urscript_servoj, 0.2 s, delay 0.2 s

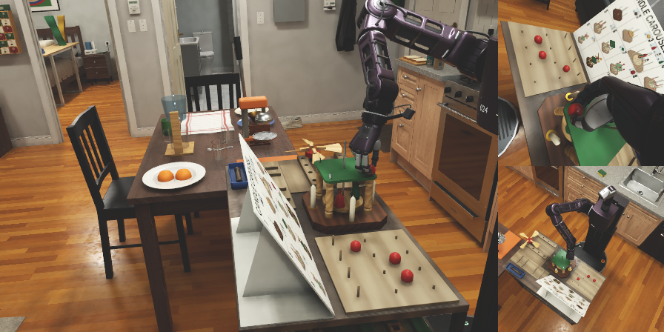R joints 119 23 -135 122 72 -38 69, 414 -30 166, -21 -16 -96, 78 56 -26, 19, tips 12 23 104, 20 54 105, 5 55 105, -9 36 47, -18 35 43. Torso joints 756. Base. Camera 792 913 617, -5 -91 -40, -100 8 -5
servoj([2.0772, 0.3994, -2.3628, 2.1290, 1.2552, -0.6638, 1.2045])
rq_move(195)
set_thumb([0.012, 0.023, 0.104])
set_index([0.020, 0.054, 0.105])
set_middle([0.005, 0.055, 0.105])
set_ring([-0.009, 0.036, 0.047])
set_little([-0.018, 0.035, 0.043])
set_torso([0.756])
set_base([0.000, 0.000, 0.0000])

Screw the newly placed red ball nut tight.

servoj([1.9434, 0.3580, -2.1620, 2.1346, 1.2773, -1.2092, 2.1927])
rq_move(243)
set_thumb([0.015, 0.033, 0.102])
set_index([0.019, 0.050, 0.104])
set_middle([0.005, 0.048, 0.102])
set_little([-0.018, 0.034, 0.043])
set_torso([0.755])
set_base([0.000, 0.000, 0.0003])
